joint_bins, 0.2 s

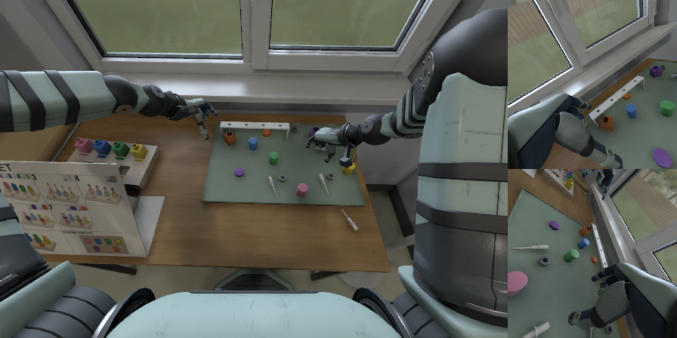R joints 132 -1 -24 108 -48 2 -44, 515 -204 883, 2 0 -100, 73 68 2, 42, tips 13 3 104, 13 80 105, 5 37 62, -8 34 55. L joints 130 35 34 101 14 -6 -21, 574 131 949, -7 -41 -91, -99 16 0, 61, tips 12 11 103, 13 -89 104, 5 -36 63, -8 -33 56. Torso joints 680. Base. Head 0 57. Camera 124 1 1400, 54 0 -84, 0 -100 0

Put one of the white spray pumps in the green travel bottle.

121 143 119 137 132 144 128 91 128 132 128 128 122 128 128 128 128 128 128 128 128 128 128 128 128 128 128 191 128 128 128 128 128 128 128 128 128 128 128 128 128 128 128 128 128 128
